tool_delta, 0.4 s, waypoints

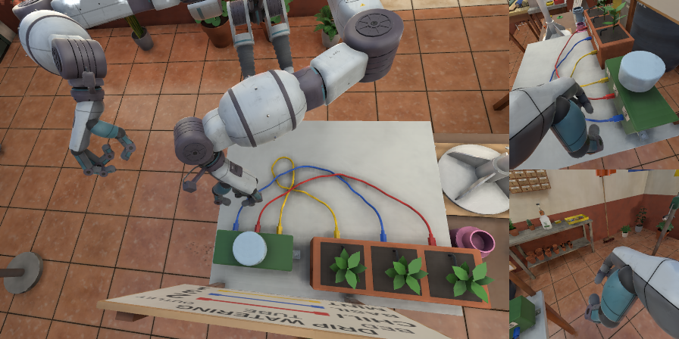R -421 548 236, 41 82 -40, -77 7 -63, 13, tips 24 35 133, 26 82 135, 9 54 93. L -154 702 160, -28 90 -33, -95 -30 0, 15, tips 24 -34 133, 25 -84 135, 8 -55 93. Base. Camera 792, -13 93 35, 99 14 0

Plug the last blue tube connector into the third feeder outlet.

R500500500500500500501t500500500i500500500m500500500 L462511434500499500499t500500500i500502500m500500500 B500500500
